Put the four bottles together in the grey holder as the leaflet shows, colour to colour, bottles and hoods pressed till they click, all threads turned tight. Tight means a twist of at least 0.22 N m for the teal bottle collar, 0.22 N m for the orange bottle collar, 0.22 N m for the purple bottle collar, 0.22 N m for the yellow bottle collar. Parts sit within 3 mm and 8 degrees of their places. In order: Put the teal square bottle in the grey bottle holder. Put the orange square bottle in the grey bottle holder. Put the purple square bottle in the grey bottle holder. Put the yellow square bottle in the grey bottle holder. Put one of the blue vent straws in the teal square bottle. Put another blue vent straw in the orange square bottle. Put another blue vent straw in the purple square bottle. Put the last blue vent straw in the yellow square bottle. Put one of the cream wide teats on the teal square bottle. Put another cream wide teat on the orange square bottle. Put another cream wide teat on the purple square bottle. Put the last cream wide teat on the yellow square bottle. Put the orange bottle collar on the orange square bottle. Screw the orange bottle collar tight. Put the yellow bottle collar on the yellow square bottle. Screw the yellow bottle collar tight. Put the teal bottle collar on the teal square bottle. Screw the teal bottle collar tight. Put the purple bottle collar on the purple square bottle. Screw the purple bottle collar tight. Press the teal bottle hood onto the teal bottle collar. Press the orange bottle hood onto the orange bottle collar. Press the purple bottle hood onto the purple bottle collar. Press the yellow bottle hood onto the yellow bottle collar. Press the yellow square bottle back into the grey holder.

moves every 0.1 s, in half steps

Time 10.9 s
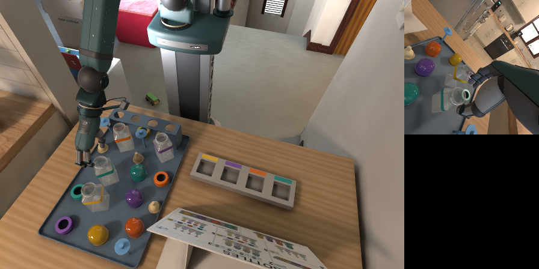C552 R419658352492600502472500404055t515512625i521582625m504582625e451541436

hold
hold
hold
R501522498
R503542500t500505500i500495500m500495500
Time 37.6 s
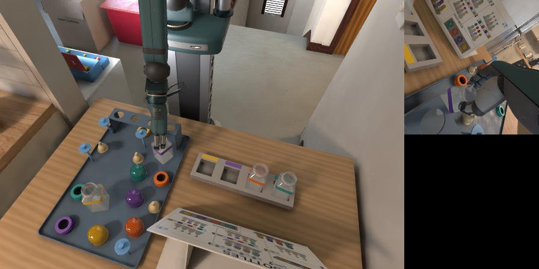C552 R466668373490600500504500400037t515519624i521571625m504571625e469535438

Rt500505500i500498500m500496499
hold
R500496500t500508499i499497500m500496499
R505478496500498500500t501517497i499491498m500493498
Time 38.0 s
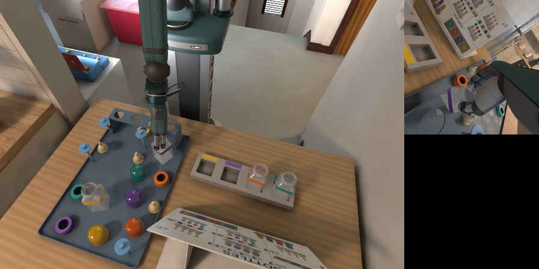C552 R466668373490600500504500400037t515519624i521571625m504571625e469535438

R515458489500496500500t502526493i499485496m501490497
R534454475500492500500t502527493i500484496m501489497
R553464459500488500500t502528492i500483495m501488496
R569480446500484500500
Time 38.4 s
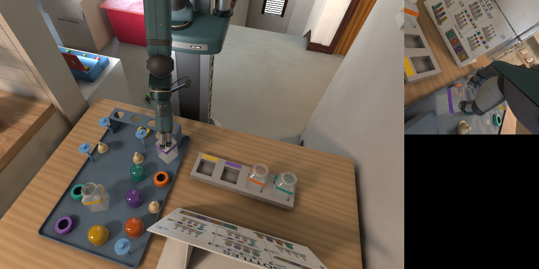C552 R473659368490600499510500400035t515520624i522570625m504570625e473531443

R584490442500482500500m500488496
R592492445500480500500t503529491i498483495m500487496
R598490451500482500500t503533489i498480494m500486495
R601490461498482499500t504537487i499478493m500485495
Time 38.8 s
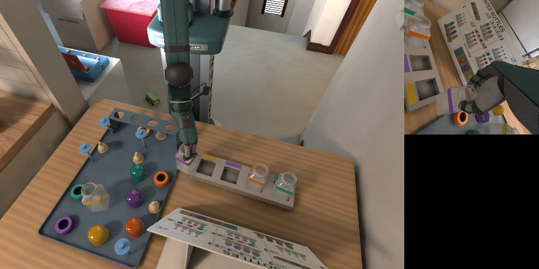C552 R492657356490600498524501403034t516521624i521570625m504570625e480535438

R602490469498482499500t503538486i499477492m501484494
R607488480498480499500
R606490491500480500500
R596494499500482500500
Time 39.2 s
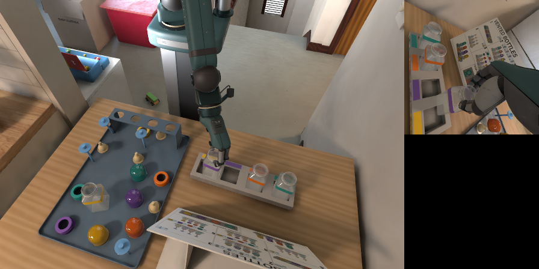C552 R514655351490599497538501408034t516521624i520570625m504570625e489538436

R579502506498486499500
R551516507498492499500t503535488i500478493m501485495
R528526505t502531490i500481495m501486496
R512518504500498500500t502528492i500483496m500488496
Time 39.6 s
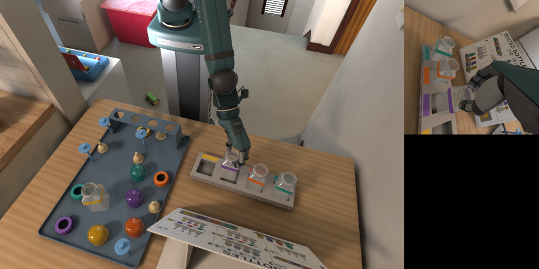C552 R526658351491600496545500410034t516521624i521570625m504570626e494541435

Rt502527492i500484496
hold
hold
R504506501498504496500
